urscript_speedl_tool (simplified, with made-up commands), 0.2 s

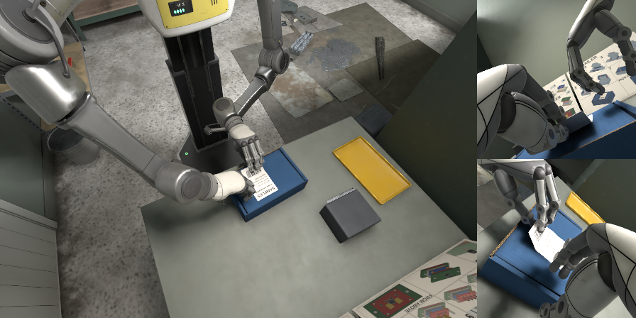R -39 651 263, 4 100 -6, 89 -1 46, 42, tips 14 21 134, 25 80 135, 7 80 135, -11 80 131. L 22 672 368, 33 61 -72, -36 79 51, 0, tips 17 -44 133, 25 -55 135, 7 -56 134, -11 -55 130. Base. Camera 766, -3 86 51, 100 3 0

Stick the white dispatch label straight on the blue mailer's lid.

right: speedl(in_tool([-0.002, 0.155, 0.025, -0.08, 0.50, 0.01]), a=5)
right: rq_move(175)
right: set_thumb([0.001, 0.001, 0.000])
right: set_index([0.000, -0.008, 0.000])
right: set_middle([0.000, -0.008, 0.000])
right: set_ring([0.000, -0.010, 0.000])
left: speedl(in_tool([-0.003, -0.001, 0.001, 0.00, 0.00, 0.00]), a=5)
left: rq_move(255)
left: set_thumb([0.000, -0.021, -0.014])
left: set_index([-0.006, 0.020, -0.010])
left: set_middle([-0.005, 0.009, -0.005])
left: set_ring([0.000, 0.006, 0.000])
set_base([0.000, 0.000, 0.00])
